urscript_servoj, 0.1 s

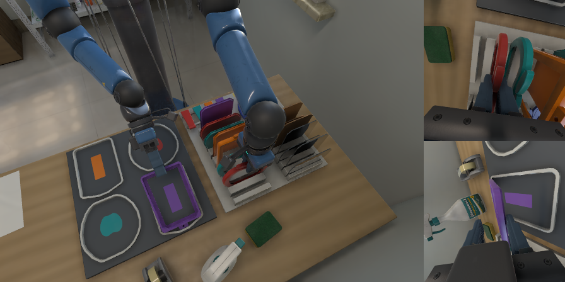R joints -24 -1 88 -25 -40 122, 571 -65 138, 78 5 -62, -62 -4 -78, 42. L joints -4 40 45 0 -85 98, 652 176 149, 0 0 -100, -100 -7 0, 13. Torso joints 830. Base. Camera 853 -11 741, -46 17 -87, 35 94 0
servoj([-0.4169, -0.0183, 1.5350, -0.4406, -0.6975, 2.1376]) # right
rq_move(140) # right
servoj([-0.0685, 0.6950, 0.7800, 0.0036, -1.4762, 1.7050]) # left
rq_move(220) # left
set_torso([0.830])
set_base([0.000, 0.000, 0.0000])

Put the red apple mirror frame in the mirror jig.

servoj([-0.4127, -0.0102, 1.5038, -0.3940, -0.7247, 2.1094]) # right
servoj([-0.0626, 0.6734, 0.8855, 0.0255, -1.5562, 1.6990]) # left
rq_move(254) # left
set_base([0.000, 0.000, 0.0002])
